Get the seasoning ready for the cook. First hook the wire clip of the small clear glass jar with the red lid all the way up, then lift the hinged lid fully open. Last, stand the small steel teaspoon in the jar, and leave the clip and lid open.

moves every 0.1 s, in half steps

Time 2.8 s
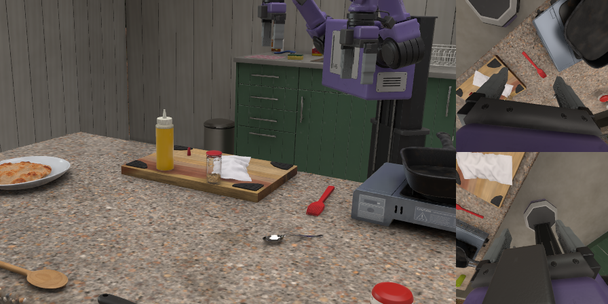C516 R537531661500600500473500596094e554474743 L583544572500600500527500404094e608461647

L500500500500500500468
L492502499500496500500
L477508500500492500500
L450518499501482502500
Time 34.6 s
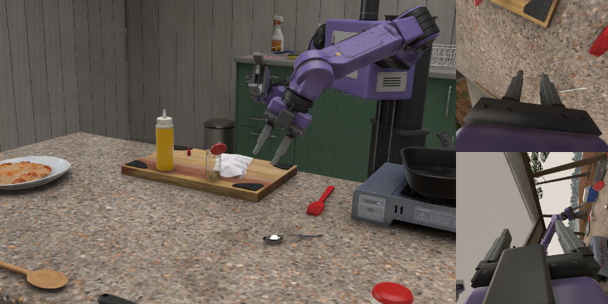C516 R524548663478454414489589455094e565587788 L526584527457590502585541466036e616512573

L581540371424572482500
L577554379426570478500
L569570394436562477500
L555580412451548480500
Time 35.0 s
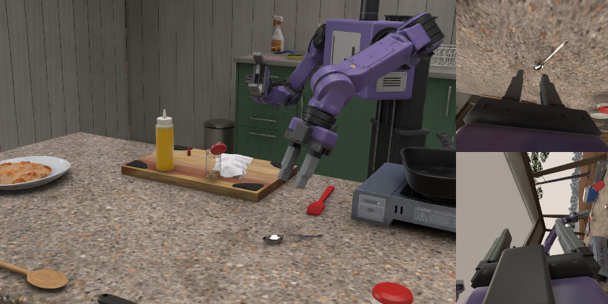C516 R524548663478454414489589455094e565587788 L539593508464591481566511426036e619516572

L538576439469530487500
L524562463
L509538483
L505518493
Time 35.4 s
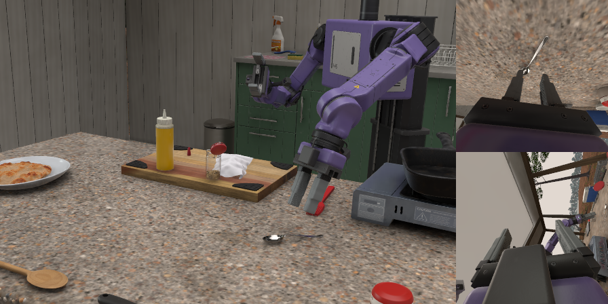C516 R524548663478454414489589455094e565587788 L543602502466591475559500419036e616521571

hold
hold
L500514500
L501530502
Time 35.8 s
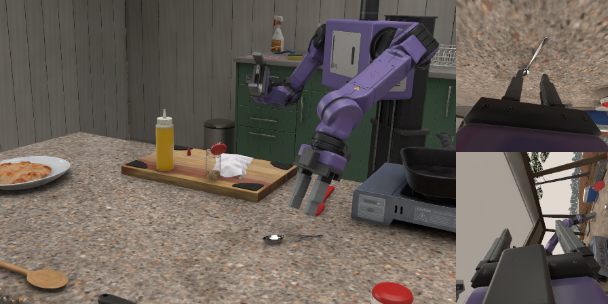C516 R524548663478454414489589455094e565587788 L543603502466591475559500419036e616522571

L501552502500498500500
L504566502
L504570502500498500500
L506562501500498500500
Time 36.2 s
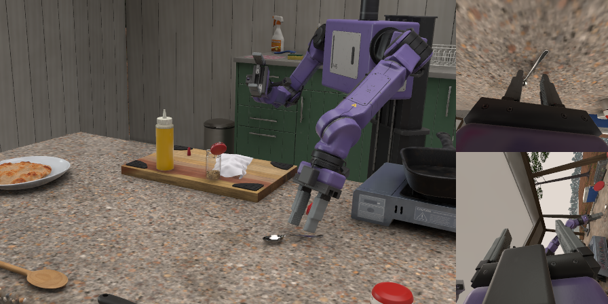C516 R524548663478454414489589455094e565587788 L543614502466591475560500420036e613527572

L503546500500498500500
L501530502
hold
L500512500500500500464
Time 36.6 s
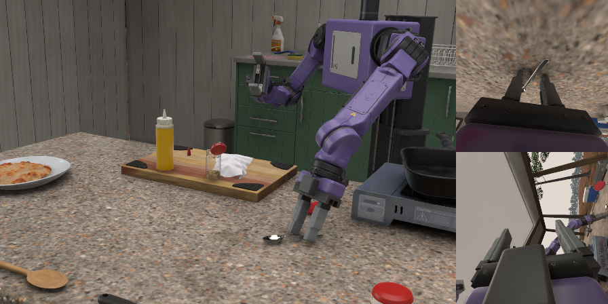C516 R524548663478453414489588455094e565587788 L544618502466590474561500420036e611530572

hold
L500512500
hold
hold
hold
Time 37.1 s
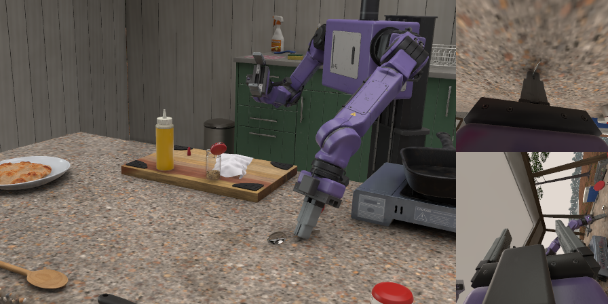C516 R524548663478453414489588455094e565587788 L544618502466590474561500420002e611530572

L500504500
L500492500e511492494
L500464500e518478493
L498432501e533462494
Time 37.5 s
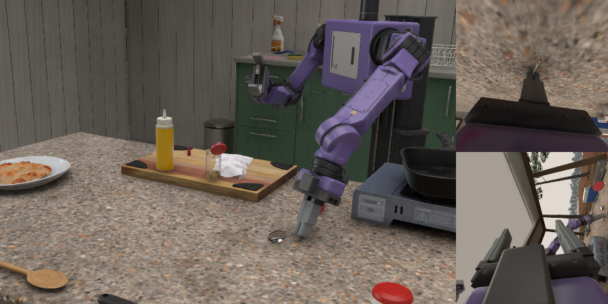C516 R524548663478454414489589455094e565587788 L543616502466591474560500420002e612529572

L499398506
L498376507
L494366512
L488364520
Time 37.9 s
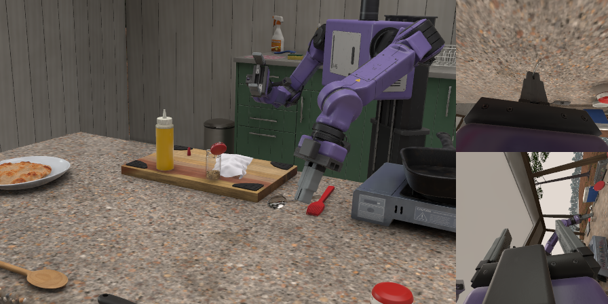C516 R524548663478454414489589455094e565587788 L543596503466590474560500420002e619520571

L479368535
L472372548500498500500
L465384562505488506500e527452509
L458398569510472515500
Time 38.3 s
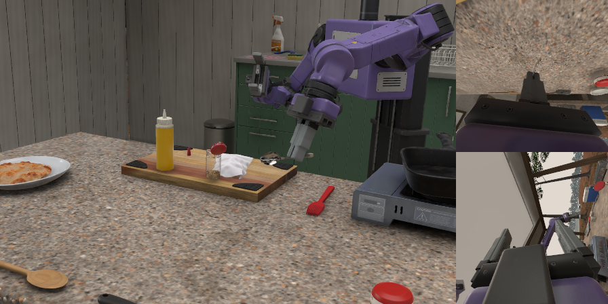C516 R524548663478453414489589455094e565587788 L539577510466590474562501421002e624510572

L454414570521450529500
L449428571528434542500
L449440574537422550500
L449448577542416556500e526462513
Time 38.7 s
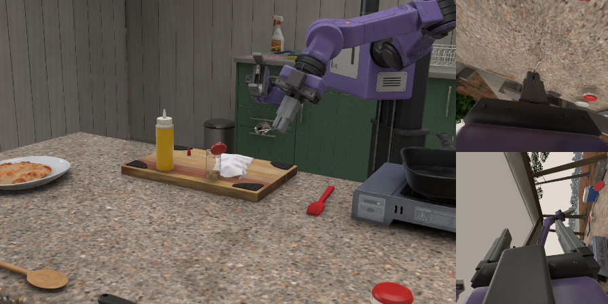C516 R524548663478454414489589455094e565587788 L530563523455585473583529453002e628503574

L446456579549414558500e518460516
L444462581553416560500
L444468581556420560500
L444472583559422561500
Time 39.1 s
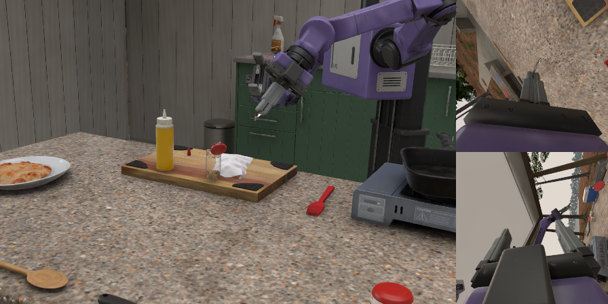C516 R524548663478454414489589455094e565587788 L520557536441575471577563507002e630495577

L444478583563426560500e466422553
L445484585567428559500e439408577
L447490584572432561500e405400609
L447494581574436561500e389408624
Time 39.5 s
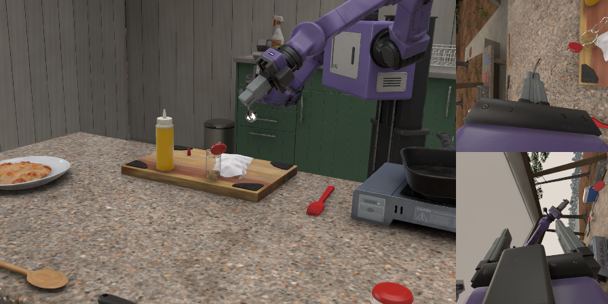C516 R524548663478454414489589455094e565587788 L511555550429564471540571558002e621480589

L448498580577440561500e403440606
L448500572577442561500e428474567
L452506564579444560500e459502520
L456512561582448560500e485524478
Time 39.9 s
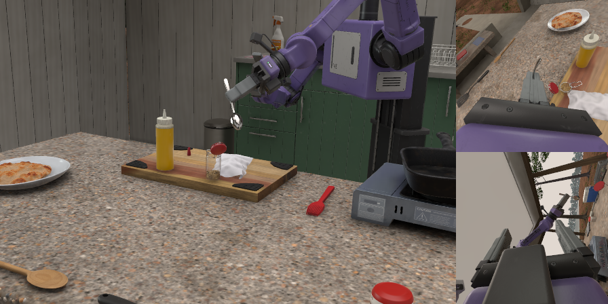C516 R524548663478454414489589455094e565587788 L503555562418550472494542591002e607473603

L458518559585454558500e502544445
L462526558582460555500e508564424
L464540554567468546500e495570430
L468554549550478534500
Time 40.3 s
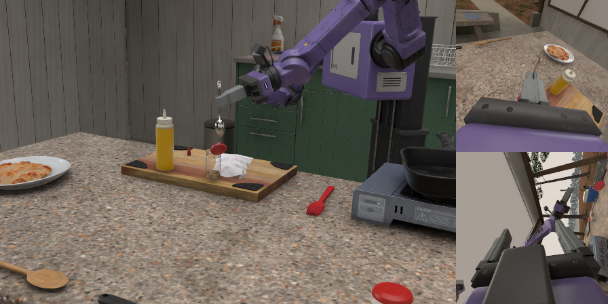C516 R524548663478454414489589455094e565587788 L496560572412537471467494594002e607481593

L474556538529488520500
L484550528
L493530516
hold
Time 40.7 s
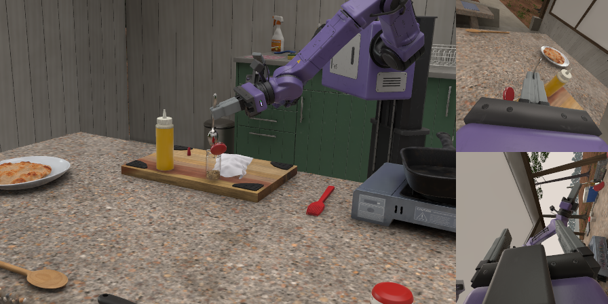C516 R524548663478454414489589455094e565587788 L493568576410534472464483592002e602490589

L500504503
hold
hold
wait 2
L502506503503498500500
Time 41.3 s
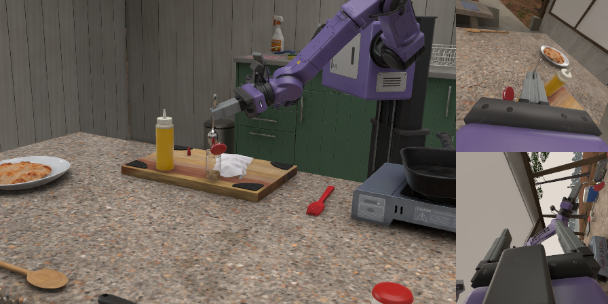C516 R524548663478454414489589455094e565587788 L493568576410534472465483592002e602490589

L504516505504498499500
L506526508506498501500
L505534509506498501500
L505538506
